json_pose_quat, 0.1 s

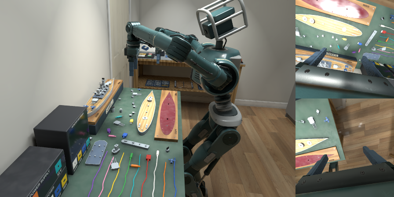R 380 -380 229, -1 0 -100, -2 -100 0, 110. L 479 179 315, 0 0 -100, 0 100 0, 110. Base. Camera 297 1254 655, 9 -90 -42, -99 -11 3
{"right": {"position": [0.380, -0.380, 0.229], "rotation": [0.000, 1.000, -0.011, -0.004], "gripper": 0.110}, "left": {"position": [0.479, 0.179, 0.315], "rotation": [0.000, 0.001, -1.000, 0.000], "gripper": 0.110}, "base": [0.000, 0.000, 0.000]}

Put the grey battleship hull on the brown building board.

{"right": {"position": [0.380, -0.379, 0.230]}, "left": {"position": [0.479, 0.178, 0.313], "rotation": [0.000, 0.005, -1.000, 0.000]}}
